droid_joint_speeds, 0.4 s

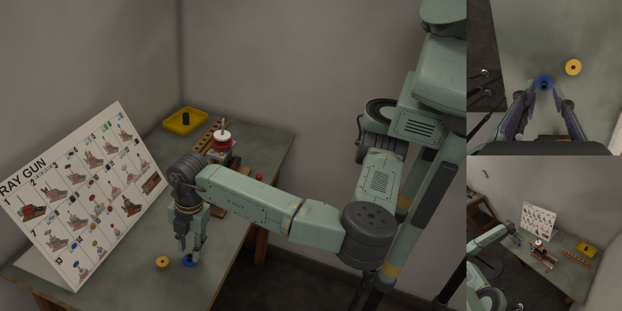R joints -98 96 89 102 84 90 82, 570 372 824, 0 0 -100, 100 8 0, 32. Torso joints 614. Base. Camera 244 870 1571, 33 -72 -61, -89 -45 6

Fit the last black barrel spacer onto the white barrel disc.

[0.00, -0.04, 0.05, 0.01, 0.05, -0.04, 0.00, 0.76, 0.000, 0.000, 0.000, 0.000]
